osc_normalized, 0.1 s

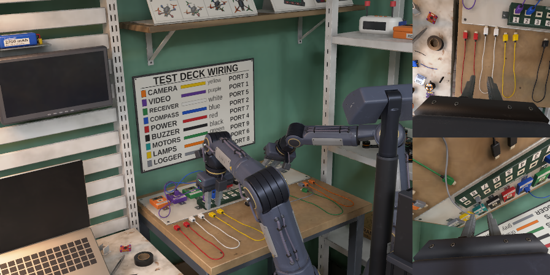R 606 -128 114, 69 0 -72, 31 91 30, 26. L 428 246 129, 21 0 -98, 0 -100 0, 27. Base. Camera -767 988 821, 81 -49 -32, -53 -84 -5

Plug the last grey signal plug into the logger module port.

[-0.039, -0.082, 0.039, 0.212, -0.010, -0.207, 0.53, 0.000, 0.000, 0.000, 0.000, 0.000, 0.000, 0.51, 0.000, 0.000, 0.000]
